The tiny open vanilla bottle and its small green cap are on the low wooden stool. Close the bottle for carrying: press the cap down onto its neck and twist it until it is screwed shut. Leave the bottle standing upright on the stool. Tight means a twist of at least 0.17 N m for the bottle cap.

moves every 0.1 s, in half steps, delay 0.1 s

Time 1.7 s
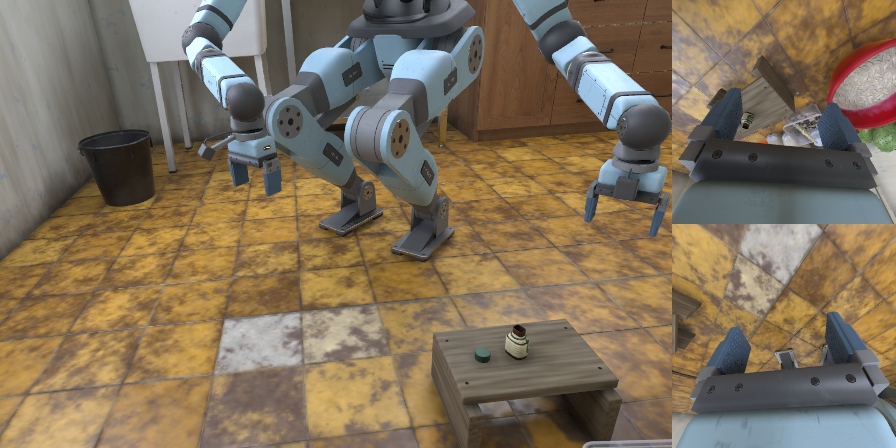C526 R453590484500600500423500564094e412522573 L627601444500600500577500437094e631530541

hold
R496496501 L491502496500490500500
R490488502 L477504491500472500494
R484484504 L461508484500458500500
R481480505 L445512478500450500496
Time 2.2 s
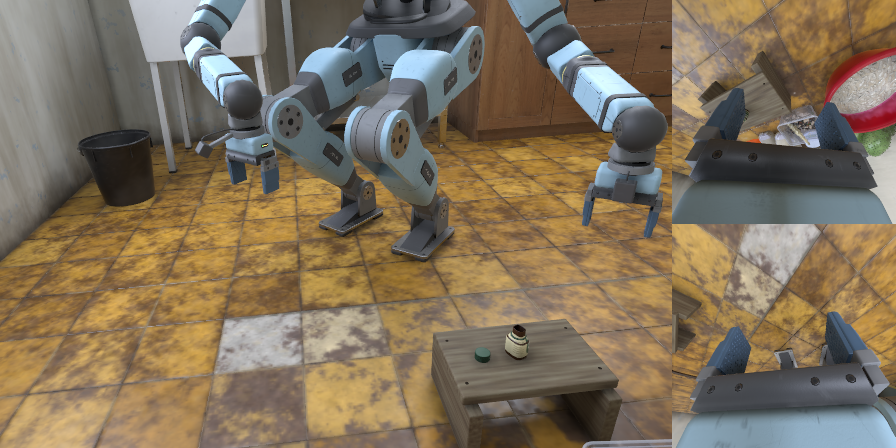C526 R451588485500600500423500564094e411522574 L624602442500600500586500448088e628532540

R479478507 L432514475500444500500
R479478507 L424516473500438500496
R477476506 L421518469500434500500
R475474506 L418518468500432500495e423530469
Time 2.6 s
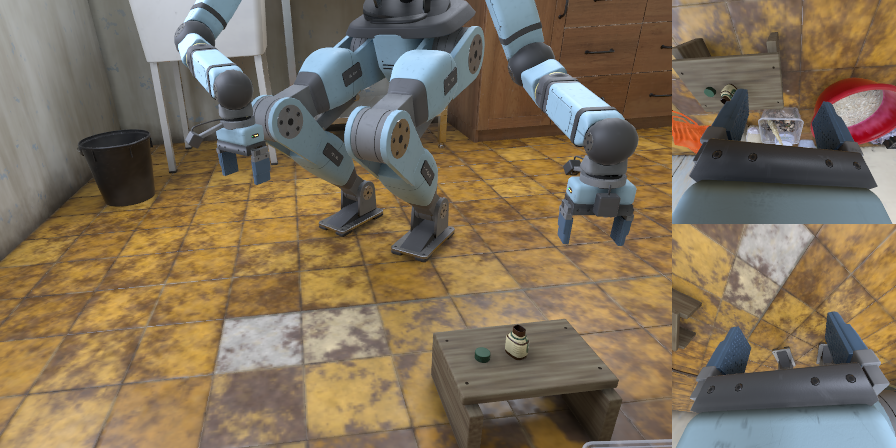C526 R447583486500600500423500564094e406521576 L608605436500600500600500491080e613541536

R475472506 L418518468500430500500e457514465
R473472506 L421520469500428500495e473506463
R473472506 L421520469500426500500e468506462
R475472508 L421520469500426500496e462508462
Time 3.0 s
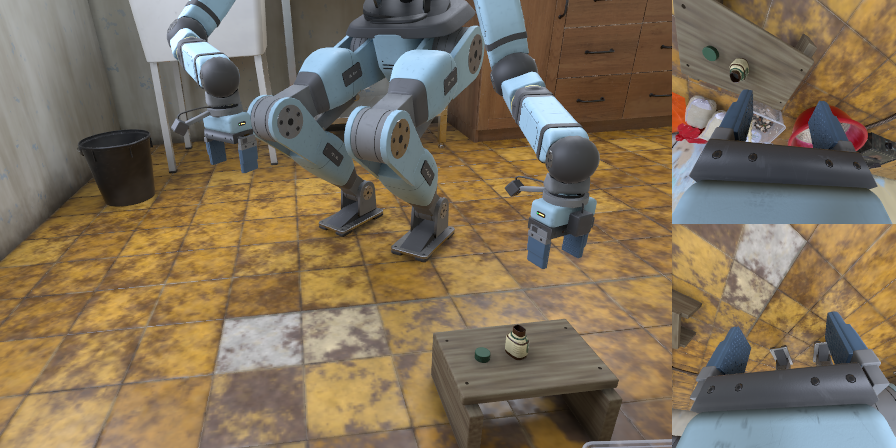C526 R441577488500600500423500564094e401518578 L590610429500600500589500545070e600545528

R473474508 L421524469500428500500e466504459
R475474506 L423526469500428500496e466502459
R475474506 L423528469498430500500e461500458
R477474506 L425532470500434500497e453500460
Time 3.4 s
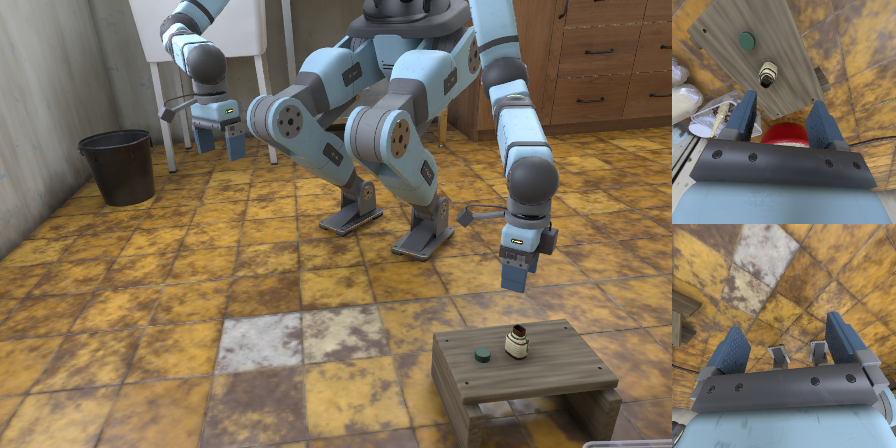C526 R435571489500600500423500564094e396516581 L573615422500600500552500586062e592546519

R479476505 L432536475500438500500e451500460
R479480507 L444538478500442500497e451500466
R481480507 L461536484498450500500e463498474
R484482504 L478532493498456500500e472498484
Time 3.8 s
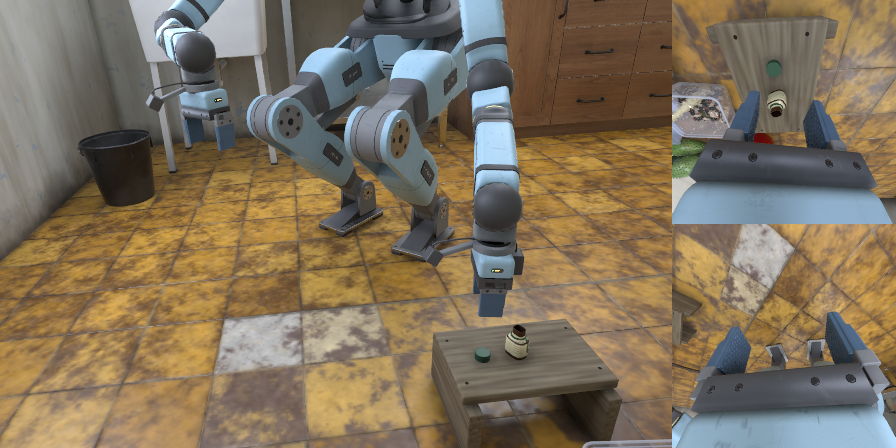C526 R430566491500600500423500564094e392514583 L559624416500600500508500600056e581546510

R490488502 L491522498500470500500
R494496501 L498508499500486500500
hold
hold
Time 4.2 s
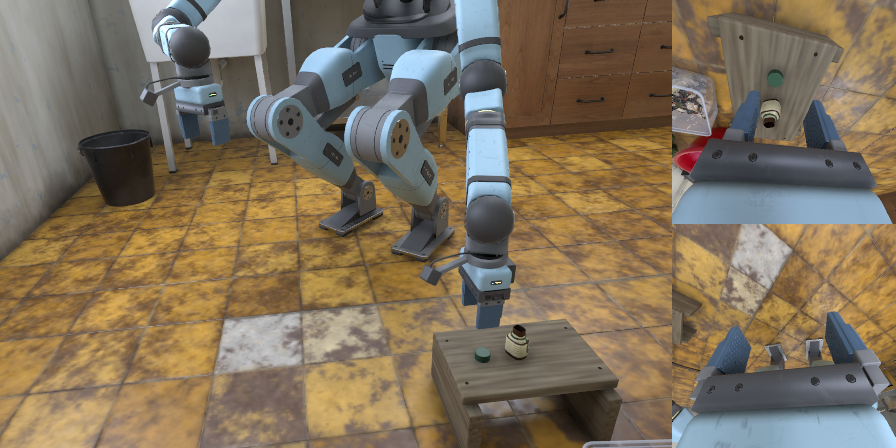C526 R428564491500600500423500564094e390512584 L557628416500600500489500599056e577546507

hold
R502502500 L500502500
R502508500e500506498 L500508500e502508500
R500510500e498508499 L500510500e502512501
hold
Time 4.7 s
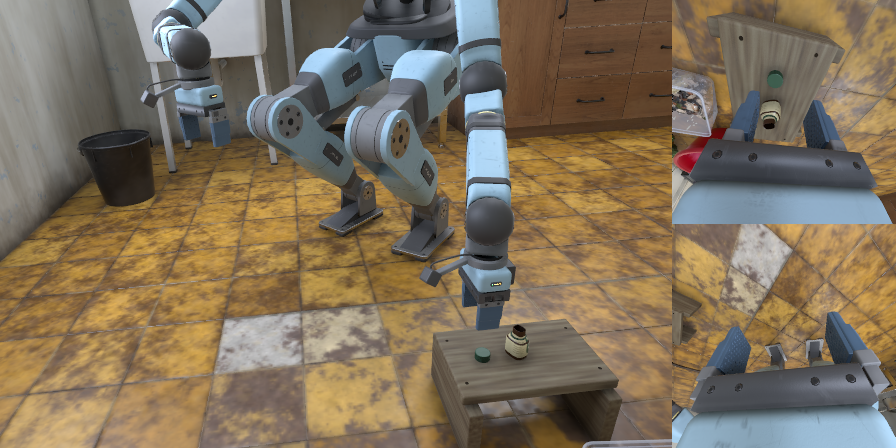C526 R428565491500600500423500564094e390513583 L557629416500600500489500599056e577546507

R500500500
hold
hold
hold
R486488510
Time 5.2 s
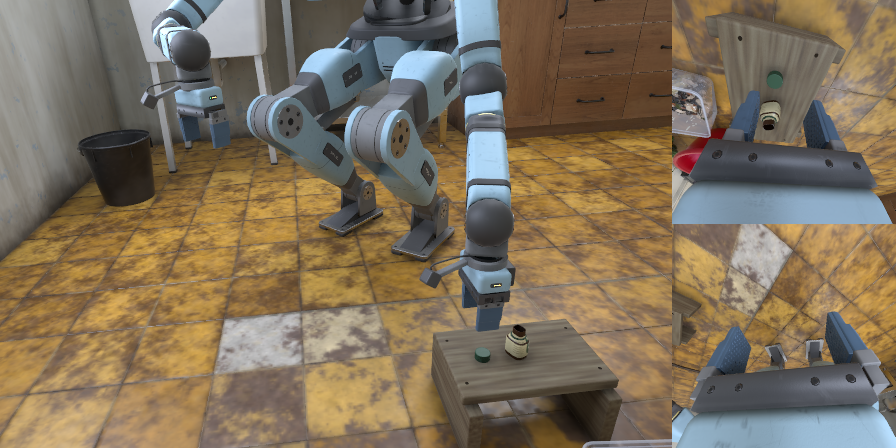C526 R428565491500600500423500564094e390514583 L557629416500600500489500599056e577547507

R469476518
R458468522
R455466525
R458470524
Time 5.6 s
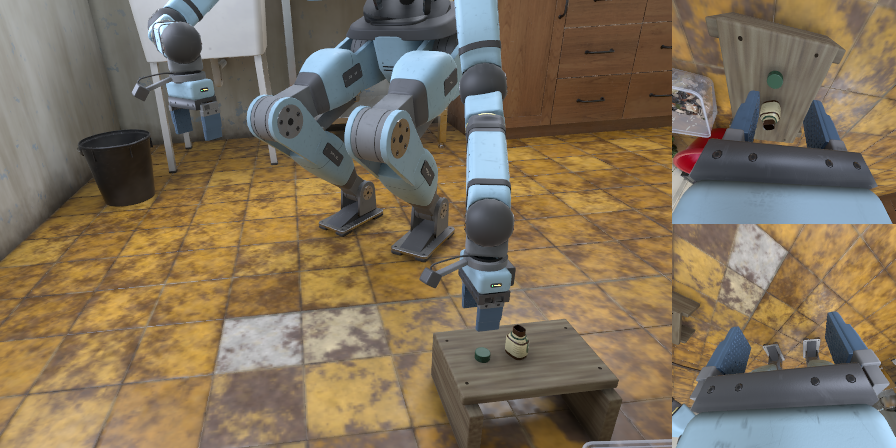C526 R422560494500600500423500564094e386512587 L557629416500600500489500599056e577547507

R466474520
R480484513
hold
hold
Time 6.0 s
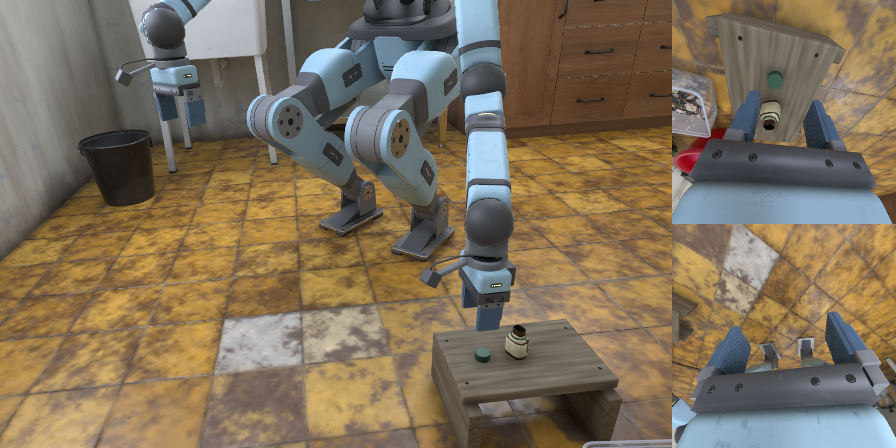C526 R415555499500600500423500564094e381509593 L557629416500600500489500599056e577547507

hold
hold
R500502500 L500502500
hold
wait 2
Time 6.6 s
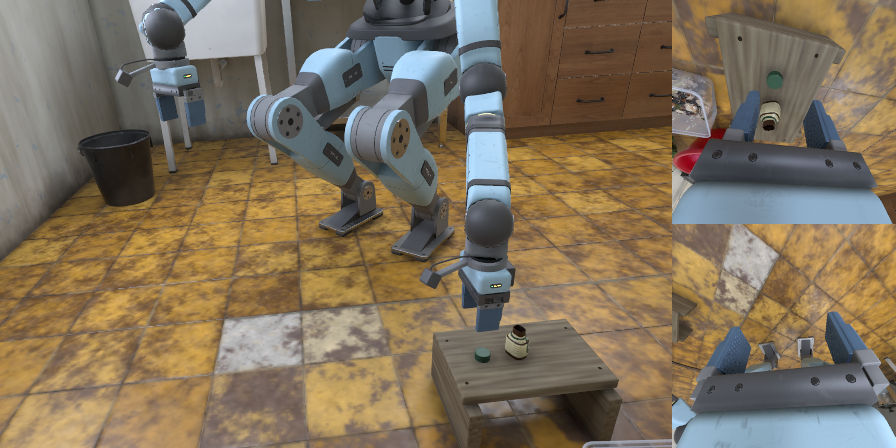C526 R415555499500600500423500564094e381509593 L557629416500600500489500599056e577547507

R483488508
R469476518
R460468524
R455468525
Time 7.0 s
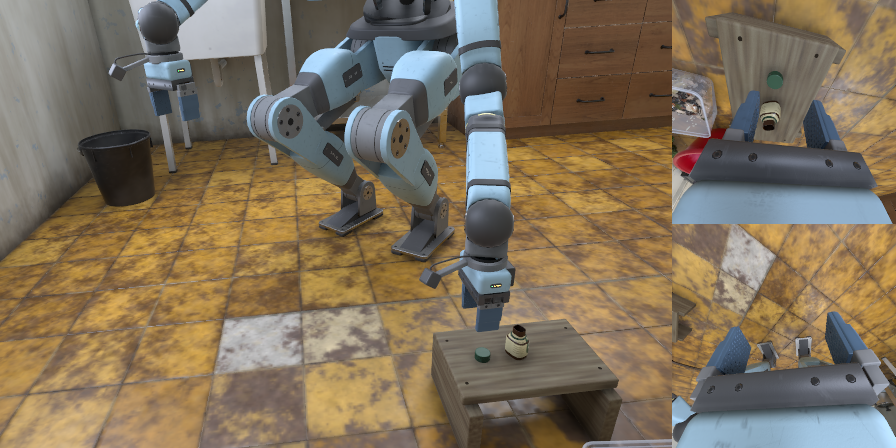C526 R411552501500600500423500563094e379508595 L557629416500600500489500599056e577547507

R457468525
R466474520e477478524
R480486511
R493496504
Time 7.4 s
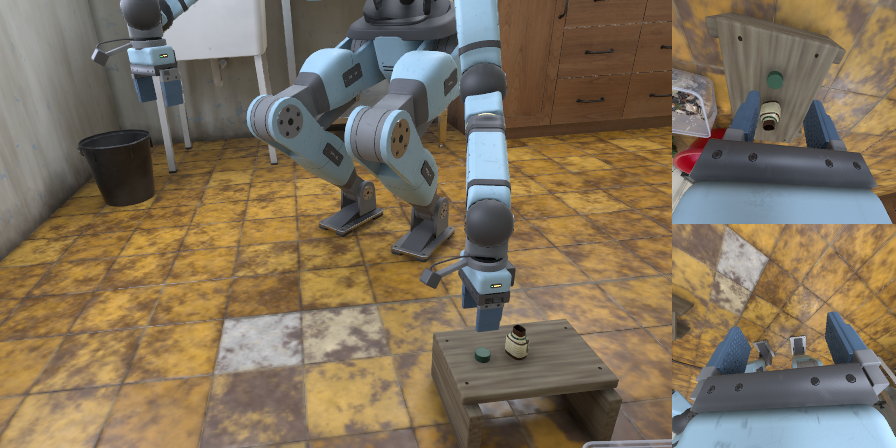C526 R402545506500600500423500564094e374503601 L557629416500600500489500599056e577547507

hold
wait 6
L506532490
L510564483
L511574485
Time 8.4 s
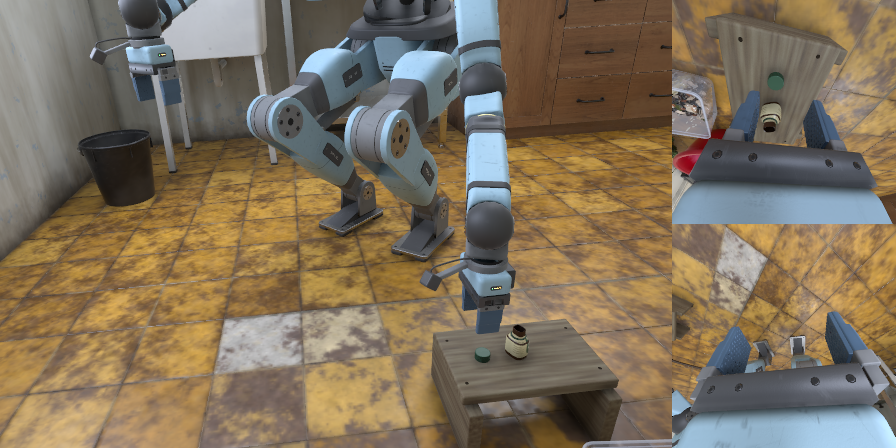C526 R402545506500600500423500564094e373503602 L557632415500600500489500599056e576547505

L507570488500500500492
L503552495
L500530500498500500480
L500514500
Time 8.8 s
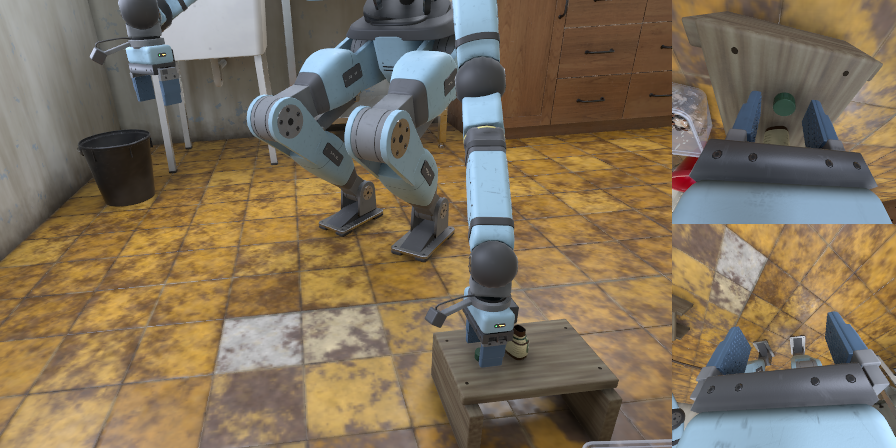C526 R402545506500600500423500564094e373503602 L559647413500600501489499599048e571542492

L500506500500500500464
hold
hold
hold
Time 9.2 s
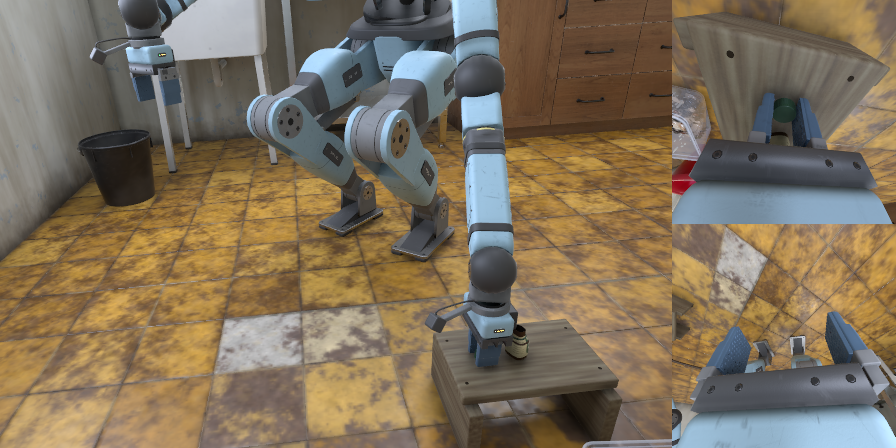C526 R402545506500600500423500564094e373503602 L559649413500600500489500599025e570541491

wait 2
L498484500
L498466500
L500446500
L504434501
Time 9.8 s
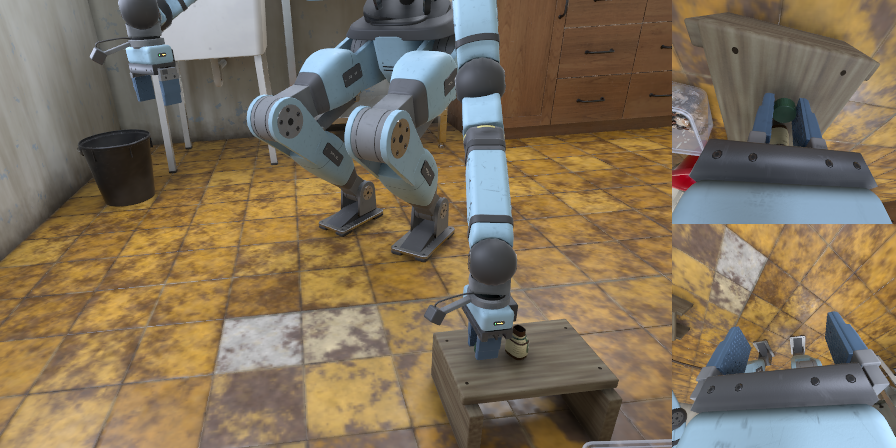C526 R402545506500600500423500564094e373503602 L559644413500600500489500599025e572543495

L520430506495494497500
L537436508488484495500e545518561
L554458510482476492500e560512556
L562486508477474491500e556506546
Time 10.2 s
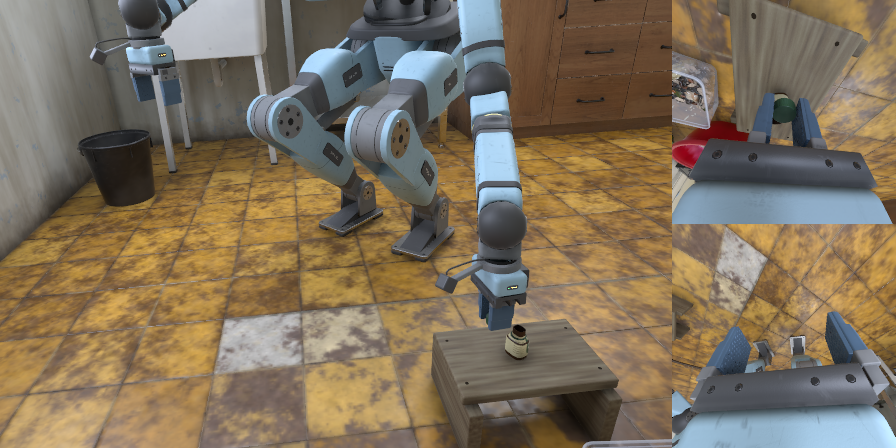C526 R402545506500600500423500564094e373503602 L564629414503600494481507598025e579547507

L549508507476474493500e541502533
L531518503480478494500e529498520
L516516500489488496500e516498506
L508510500496496499500
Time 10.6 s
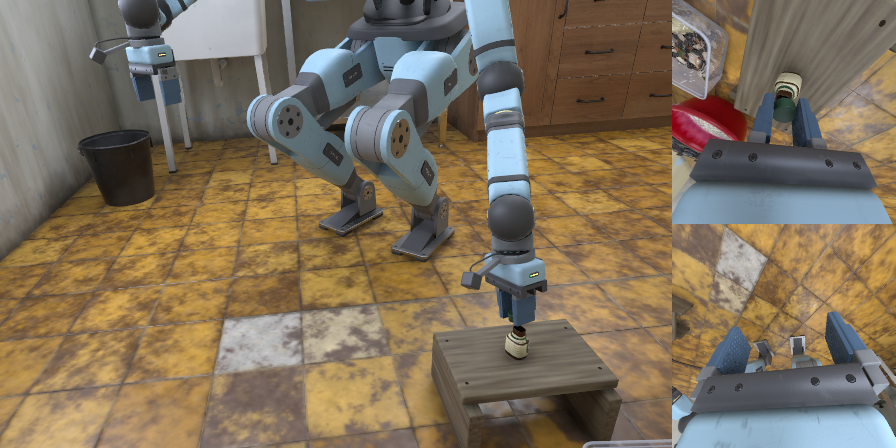C526 R402545506500600500423500564094e373503602 L574631415511597480465523591025e589548515

hold
hold
hold
L499508502
L499516502
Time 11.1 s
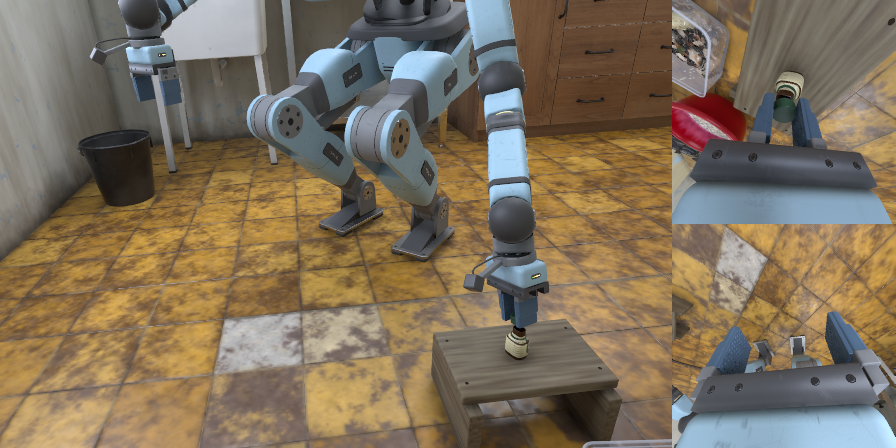C526 R402545506500600500423500564094e373503602 L574631415511597479464524590025e590548515

L500514500
L501510498
L503506495
L504502493
